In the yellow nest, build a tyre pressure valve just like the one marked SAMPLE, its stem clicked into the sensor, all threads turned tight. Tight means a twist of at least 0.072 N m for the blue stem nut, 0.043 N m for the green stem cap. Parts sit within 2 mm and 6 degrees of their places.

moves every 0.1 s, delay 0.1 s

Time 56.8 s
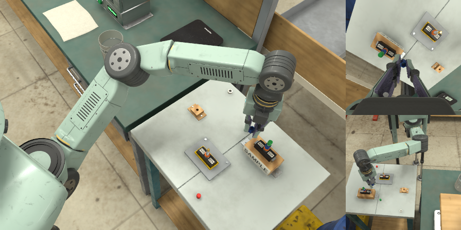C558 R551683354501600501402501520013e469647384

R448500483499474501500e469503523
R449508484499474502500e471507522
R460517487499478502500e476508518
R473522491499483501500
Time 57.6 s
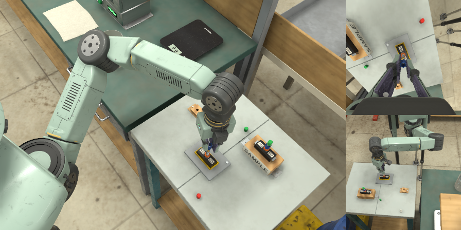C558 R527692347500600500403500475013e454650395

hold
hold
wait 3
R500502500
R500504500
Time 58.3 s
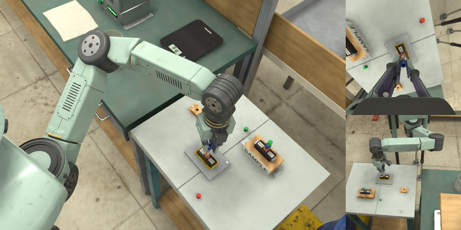C558 R527693347500600500403500475013e454650396

R500506500
R500507500
R500509500
R500510500
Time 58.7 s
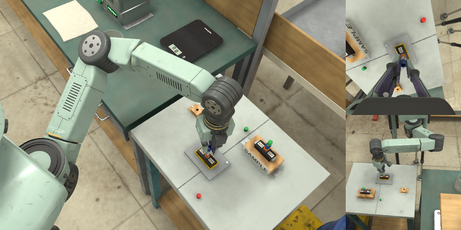C558 R527696347500600500403500475013e454651396

R500512500
R500512500
R500510500
R500508500
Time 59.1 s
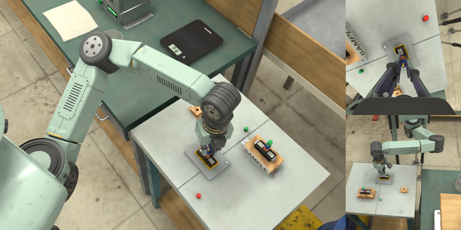C558 R527701347500600500403500475013e454653397

hold
hold
hold
R500501500500523500500e505512504
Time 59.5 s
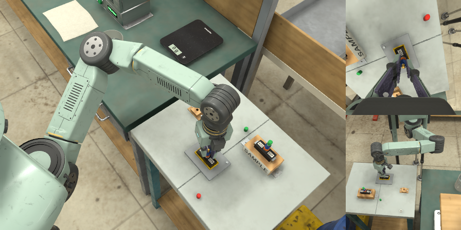C558 R527702347500600500403500475013e454654397

R500501500500547500500
R500501500500557500500
R500502501500557500500
R500502501500557500500e505514503
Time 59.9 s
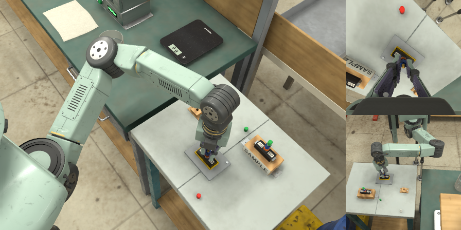C558 R527702347500600500408500538013e456660399

R500502500500557500500e503507501
R500502500501556500500e500500500
R500502500500557500500e499499500
R500502501500558500500e498498500
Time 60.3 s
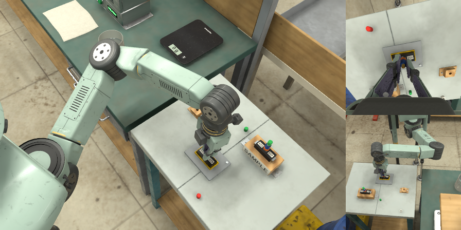C558 R527702347500600500466500594013e458663400

R500502501500556500500e499501501
R500502500500557500500e502505501
R500502500500557500500e501502500
R500502500500558500500e500501500
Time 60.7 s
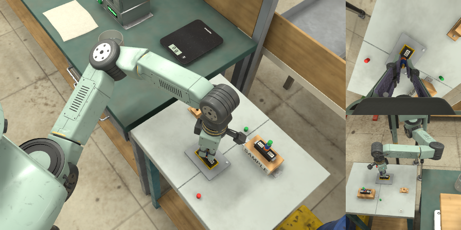C558 R527702347501600500547500588013e457664400

R500502500500558500500e499499500
R500502500500557501500e501501500
R500502500500556501500e500499500
R500502500500557500500e500501500
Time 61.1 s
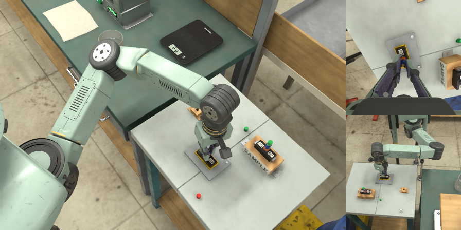C558 R527702347500600500597500524013e457664400

R500502500500558500500e499499500
R500502500500558500500
R500502500500557501500e500499500
R500502500500557501500e501499499
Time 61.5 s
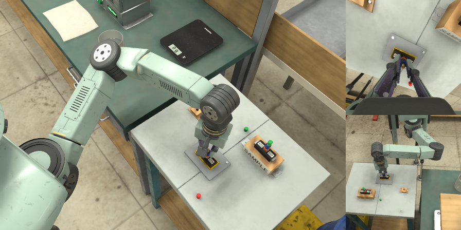C558 R527702347500600500583499444013e458665400

R500501500500558500500e499496499
R500501500500557500500e501502500
R500501500500557500500e500500500
R500501500500557500500e501501500
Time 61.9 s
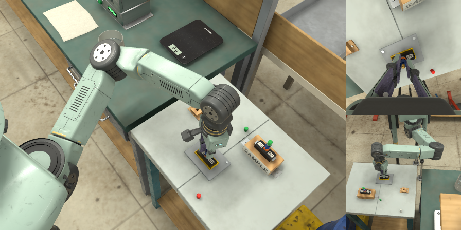C558 R527702347500600500514500401013e458664400

R500501500500554500500
R500501500500534500500
R500501500500512500500
hold
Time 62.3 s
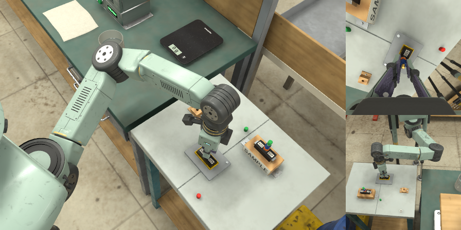C558 R527702347500600500454500411013e459666400

hold
R500501500500500500510
R500501500500500500508
hold
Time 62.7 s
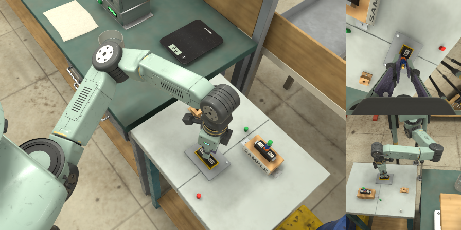C558 R527702347500600500453500412016e459666400

hold
R500501500500487501500
R500501500500465501500
R500500500500448500500
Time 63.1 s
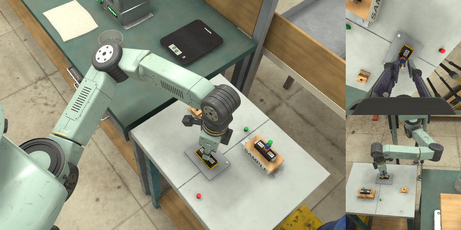C558 R527703346499600500465499406021e459666400

R500499500500443499500
R500499500500443500500e490476494
R501500501500444500500
R500500501500442500500e496491497
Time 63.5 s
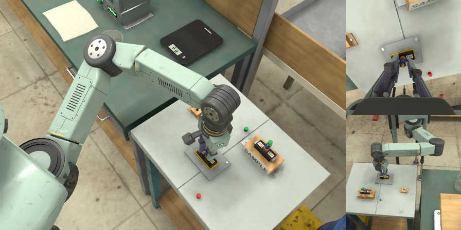C558 R527703347499600500545500411021e455658399

R500500500500444500500e500502501
R501500500500444500500e501503501
R500499500500444500500e499499500
R499500500500442500500e499499500
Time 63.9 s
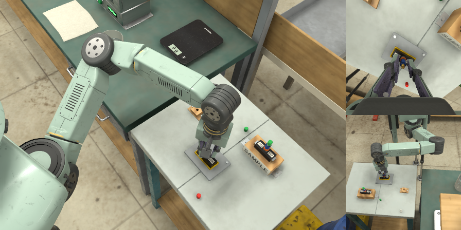C558 R527702347500600500596500473021e454655398

R500500500500444500500e500503502
R500500500500443500500e499500501
R500500500500443500500e500501501
R499500500501442500500e498497499
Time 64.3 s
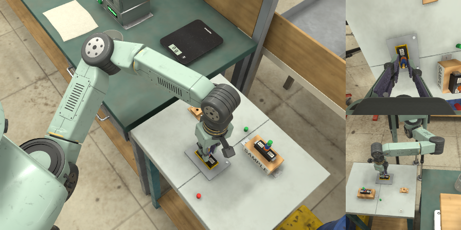C558 R527702347500600500585500553021e454655398

R500500500500444500500e499500500
R500500500500442500500e499499500
R500500500500443500500e501503501
R499500500500443500500e499499500
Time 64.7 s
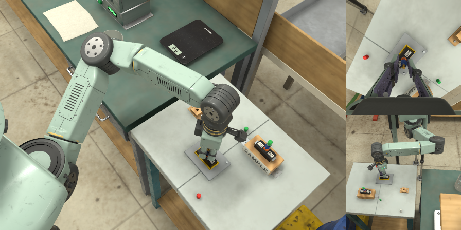C558 R527702347500600500508500600021e454655398

R500500500500443500500e501501500
R500500500501444500500e501501500
R500501500500443500500e501502500
R499500500500444500500e499499500
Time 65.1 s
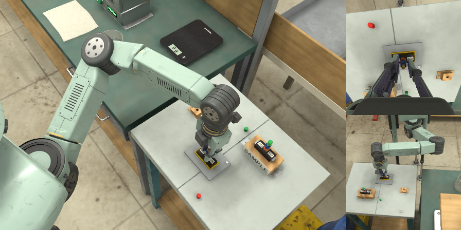C558 R527703347500600500440500580021e454655398

R499500500500443500500e499498500
R500500500500443500500e500498499
R500500500500444500500e500499499
R500500500500456500500
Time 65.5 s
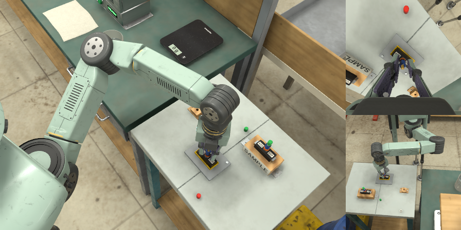C558 R527703347500600500400500509021e454655398

R500500500500478500500
R500500500500493500500
R500500500
R500500500500500500487
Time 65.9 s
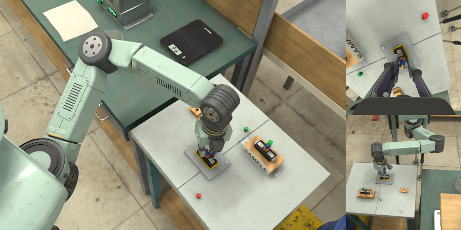C558 R527702347500600500402500479021e453653397

hold
hold
hold
hold
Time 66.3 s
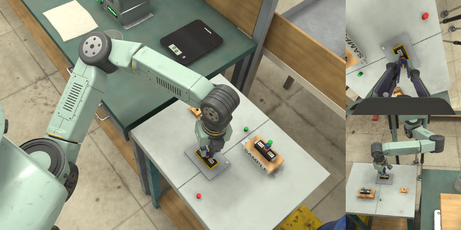C558 R527702347500600500402500479014e453653397

hold
R500500500500512500500
R500500500500533500500e507516505
R500500500500547500500
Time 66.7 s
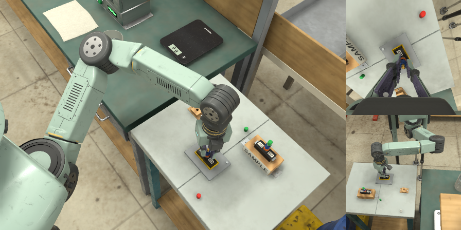C558 R527702347500600500400500492013e453654398

R500500500500552500500
R500500500500554500500
R500500500500553500500e505513503
R500500500500553500500e502505501
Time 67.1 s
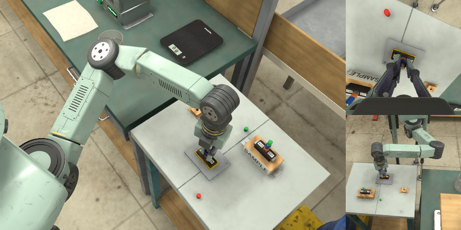C558 R527702347500600500422500563013e457662400

R500500500500554500500
R500500500500553500500e500500500
R501501500500553500500e499498500
R500500500500553500500e498494499
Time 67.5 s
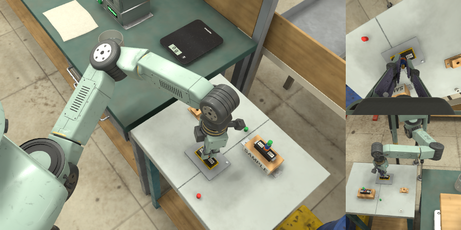C558 R527702347500600500489500599013e458664400

R500500500500554500500
R500500500500554500500e499499500
R500500499500553500500e501500499
R500500499500553500500e500500500
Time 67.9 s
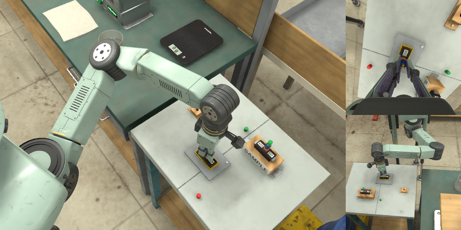C558 R527703347501600500569500572013e457664400

R500500499500554500500e500500500
R500500500500554501500
R500500500500553501500e501499499
R500500500500553501500e500499500
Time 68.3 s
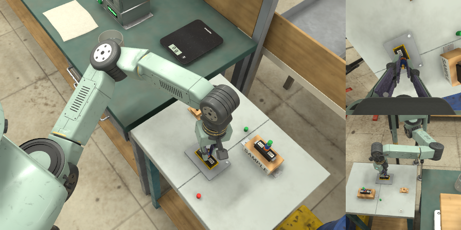C558 R527703347500600500599500512013e458665400

R499500499500553500500e498495499
R500500499500554500500
R500500500500554500500e499499500
R500500500500554501500e500499500
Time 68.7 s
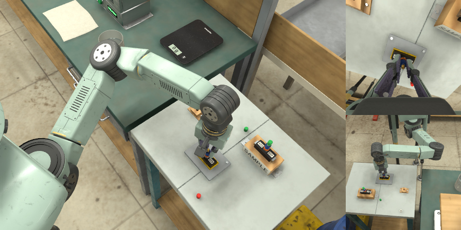C558 R527703347500600500579500439013e458664400

R499500500500553501500e500499500
R500500499500553500500e500500500
R500500500500553500500
R499500500500552500500e502506501
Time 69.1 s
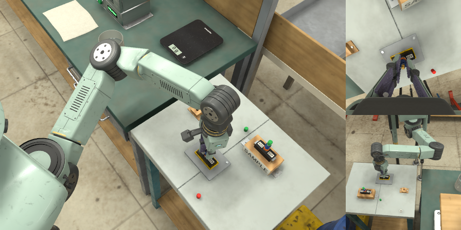C558 R527703347500600500504500400013e458665400

R500501500500553501500e500500500
R499500500500542500500
R500500500500521500500
hold
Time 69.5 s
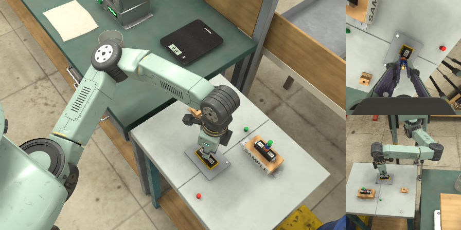C558 R527703347500600500450500413013e458665400

hold
hold
R499500500500500500510
R499500500500500500508
R500500500
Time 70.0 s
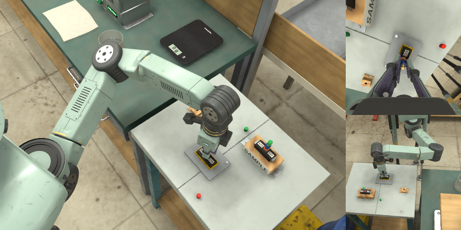C558 R527703347500600500448500414013e459666400

hold
R500500500500488500500
R500500500500467500500
R500500500500453500500
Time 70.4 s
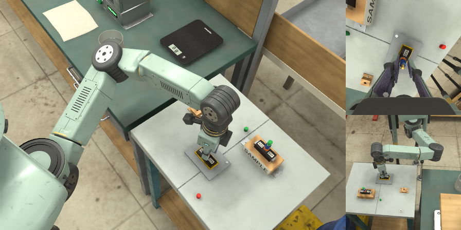C558 R527703347500600500460500409021e458664400

R501500500500448500500e491479496
R500500500500446500500
R500499500500446500500
R500499500500446499500e496494499
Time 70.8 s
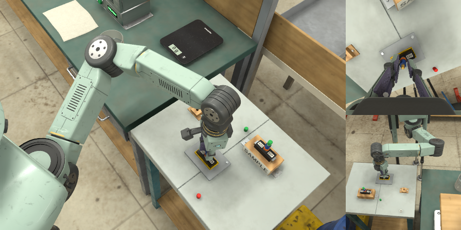C558 R527703347499600500524500403021e455657399

R500500500500447499500
R500501500499448500500e500503501
R500499500500448500500e500501500
R501500500500446500500e502504501
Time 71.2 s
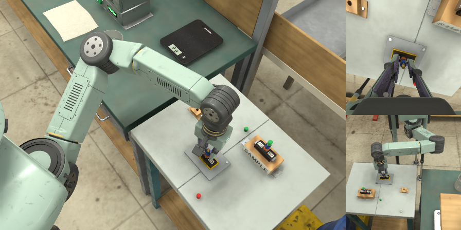C558 R527703346500600500590500457021e454655398

R500500500500447500500e499498500
R500500500500447500500e500502501
R500500501500447500500e498498500
R500500500500446499500e500502501
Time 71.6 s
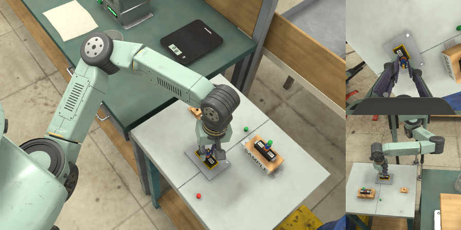C558 R527703347500600500597500523021e454655398

R500499500500447500500e499498500
R500500500500447500500e501502500
R500500501500447500500e499498499
R500500500500448500500e500501501
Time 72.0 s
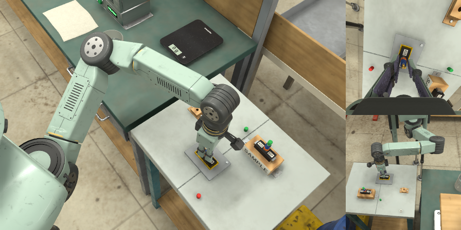C558 R527703347500600500552500585021e454655398

R499499500500446500500e501502501
R500500499500446500500e501503501
R500500500500446500500e500501500
R500500500500447500500e500500500
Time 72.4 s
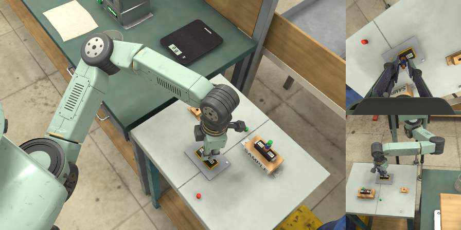C558 R527703347500600500477500597021e454656398

R499500500500447500500e500500500
R499500500500446500500e501500500
R500500500500447500500e499495498
R500500500500448500500e500498499
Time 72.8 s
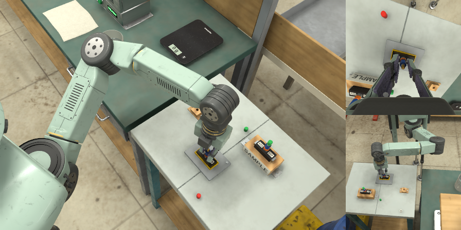C558 R527702347500600500415500553021e454656398

R500500500500447500500e499495498
R500500499500459500500
R500500500500480500500
R500500500500494500500
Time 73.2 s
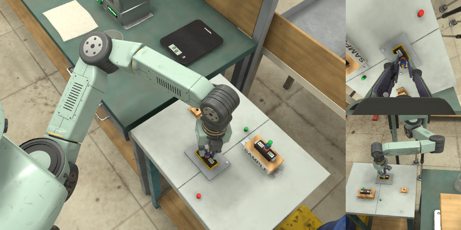C558 R527702347500600500401500485021e453653397

hold
R500500500500500500487
hold
hold
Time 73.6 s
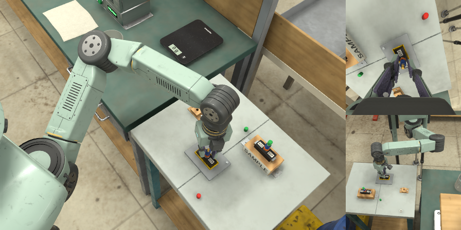C558 R527702347500600500402500479020e453652397

hold
hold
hold
R500500500500512500500
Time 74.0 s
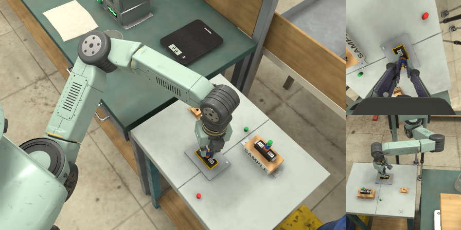C558 R527702347500600500402500479013e453652397

R500500500500533500500
R500500500500548500500
R500500500500552500500e509523506
R500500500500552500500
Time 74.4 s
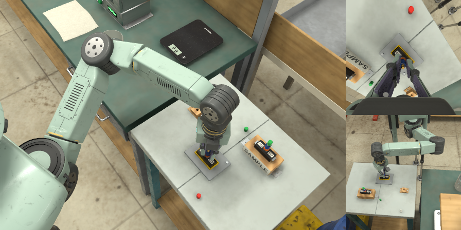C558 R527702347500600500402500520013e454656399

R500500500500554500500
R500500500500553500500e504507501
R500500500500554500500e502503500
R500500500500553500500e499497499
